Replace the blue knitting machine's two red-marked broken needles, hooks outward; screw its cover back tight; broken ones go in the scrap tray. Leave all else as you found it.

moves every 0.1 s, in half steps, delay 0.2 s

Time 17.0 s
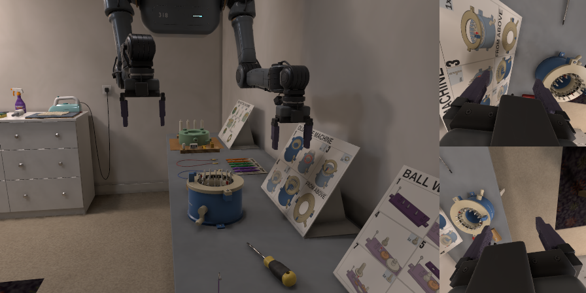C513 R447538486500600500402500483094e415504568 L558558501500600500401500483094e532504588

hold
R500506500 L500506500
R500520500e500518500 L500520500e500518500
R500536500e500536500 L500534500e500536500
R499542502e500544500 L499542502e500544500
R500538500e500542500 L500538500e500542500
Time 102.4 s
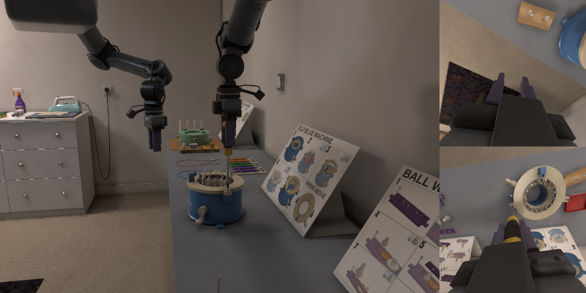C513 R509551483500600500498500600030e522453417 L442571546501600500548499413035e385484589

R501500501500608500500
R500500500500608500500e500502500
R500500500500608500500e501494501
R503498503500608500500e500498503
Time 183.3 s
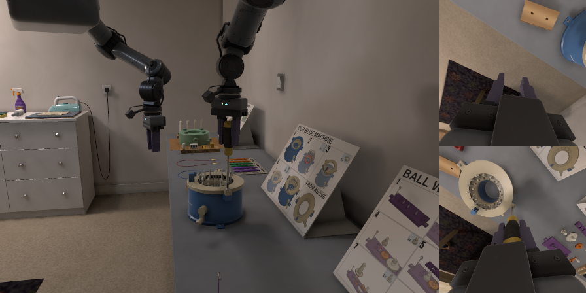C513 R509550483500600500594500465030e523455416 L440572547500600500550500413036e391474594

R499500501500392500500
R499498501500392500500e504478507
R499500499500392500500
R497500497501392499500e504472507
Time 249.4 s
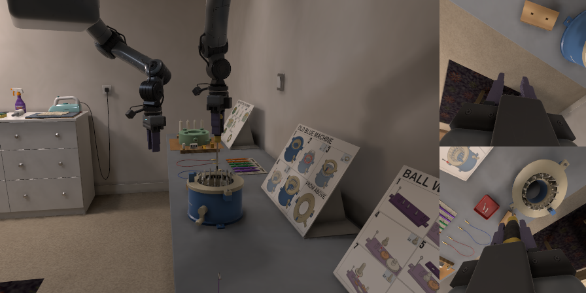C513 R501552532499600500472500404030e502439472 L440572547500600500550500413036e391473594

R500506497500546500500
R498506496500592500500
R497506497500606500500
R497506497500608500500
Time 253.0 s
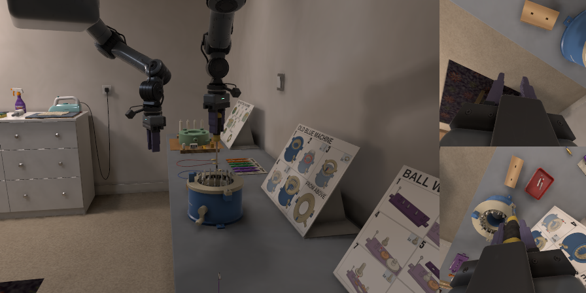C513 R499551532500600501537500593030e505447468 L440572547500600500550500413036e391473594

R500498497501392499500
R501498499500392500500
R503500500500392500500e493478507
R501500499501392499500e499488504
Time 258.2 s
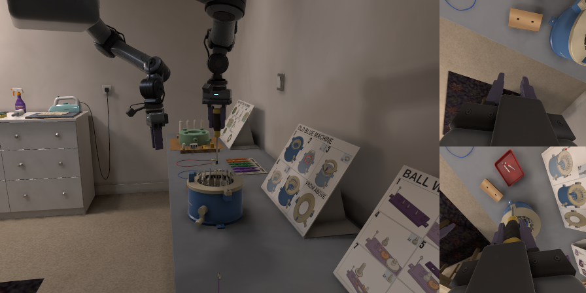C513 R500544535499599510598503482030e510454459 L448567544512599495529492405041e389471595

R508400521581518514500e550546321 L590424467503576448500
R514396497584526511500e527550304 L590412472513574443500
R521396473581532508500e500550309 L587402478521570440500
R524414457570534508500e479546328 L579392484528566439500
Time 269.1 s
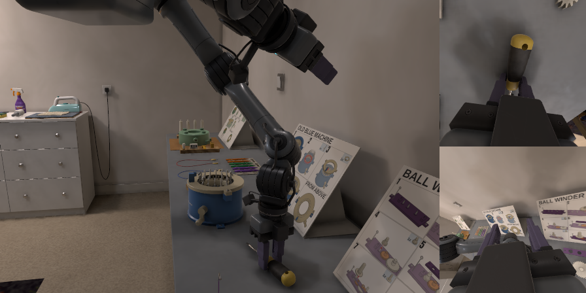C513 R547497404565539565551541425058e468459291 L534615430499600500409499458044e506501484

hold
hold
hold
L500480500
L500456500
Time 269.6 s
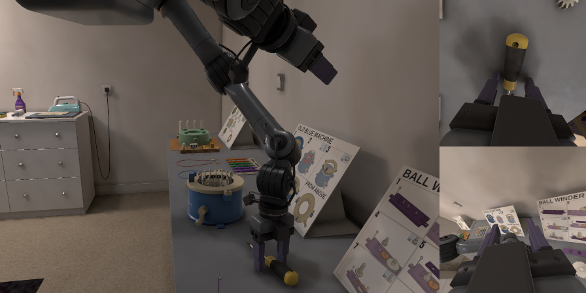C513 R547497404565539565551541425058e468459291 L534615430499600500409499458056e506501484

L502434502
L500422500e518484541
L498420500e519484535
L500426500e514486526
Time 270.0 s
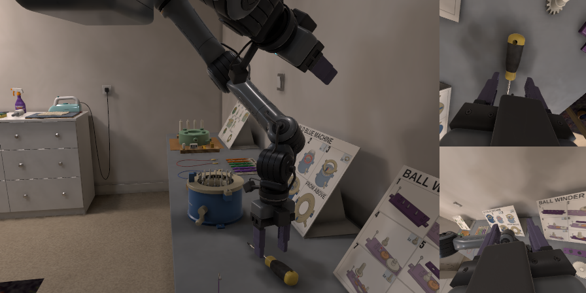C513 R547497404565539565551541425058e468459291 L534601430500600500409500458056e509498493

L500442500
L498460500
L498480500
hold
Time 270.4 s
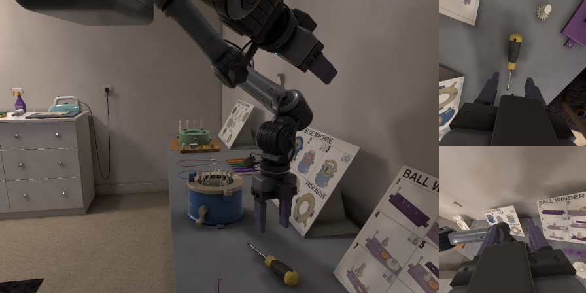C513 R547497404565539565551541425058e468459291 L534588430500600500409500458056e511496497

hold
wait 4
L498500498
hold
hold
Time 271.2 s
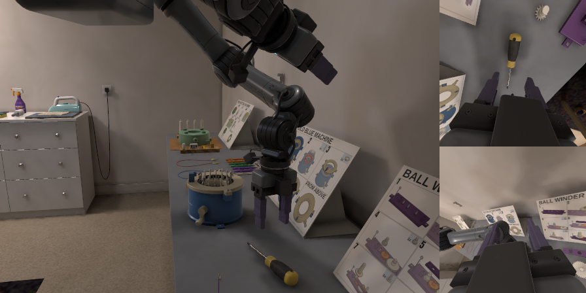C513 R547497404565539565551541425058e468459291 L534587430499600500409499458056e511496497

hold
hold
hold
hold
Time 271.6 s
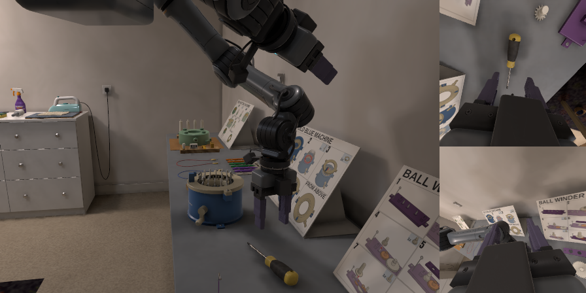C513 R547497404565539565551541425058e468459291 L534587429499600500409499458056e511496497

hold
hold
hold
hold
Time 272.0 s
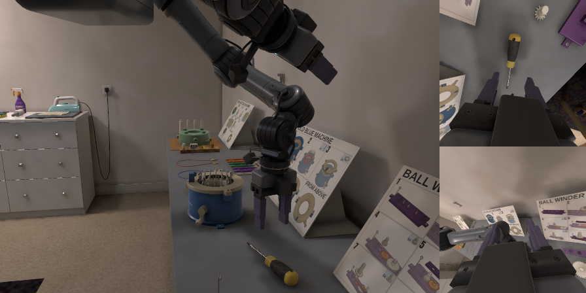C513 R547497404565539565551541425058e468459291 L534587429499600500409499458056e511496497

done
